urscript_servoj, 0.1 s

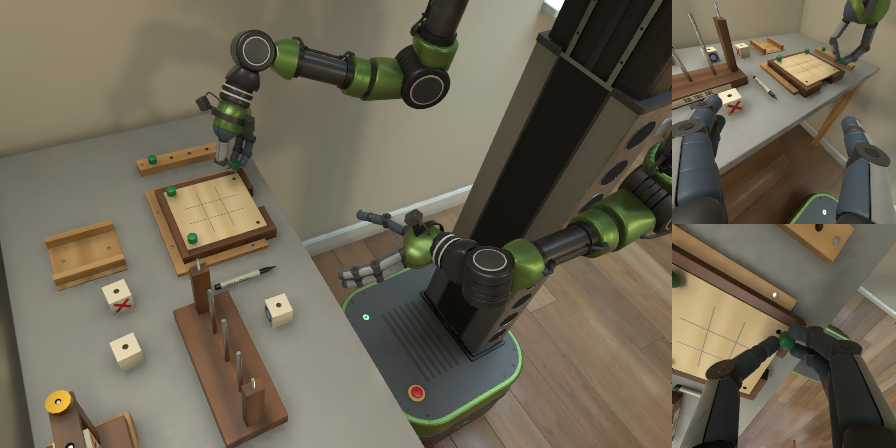R joints 20 -2 107 31 -80 128, 484 -308 869, 0 0 -100, -84 -55 0, 9, tips 0 -13 145, 12 13 146, -12 13 146. L joints -5 -27 112 74 -79 12, 386 14 909, 69 -62 -38, -67 -74 0, 126, tips 0 75 145, 12 -74 147, -12 -74 147. Torso joints 671. Base. Camera 773 447 1619, -40 -52 -75, -86 50 11
servoj([0.3482, -0.0309, 1.8738, 0.5474, -1.4044, 2.2422]) # right
rq_move(238) # right
set_thumb([0.000, -0.013, 0.145]) # right
set_index([0.012, 0.013, 0.146]) # right
set_middle([-0.012, 0.013, 0.146]) # right
servoj([-0.0795, -0.4749, 1.9540, 1.2911, -1.3711, 0.2176]) # left
rq_move(0) # left
set_thumb([0.000, 0.075, 0.145]) # left
set_index([0.012, -0.074, 0.147]) # left
set_middle([-0.012, -0.074, 0.147]) # left
set_torso([0.671])
set_base([0.000, 0.000, 0.0000])

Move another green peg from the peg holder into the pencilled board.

servoj([0.2962, -0.0006, 1.8426, 0.4837, -1.4136, 2.2921]) # right
rq_move(255) # right
set_thumb([0.000, 0.001, 0.139]) # right
set_index([0.012, 0.001, 0.141]) # right
set_middle([-0.012, 0.002, 0.142]) # right
set_base([0.000, 0.000, 0.0001])
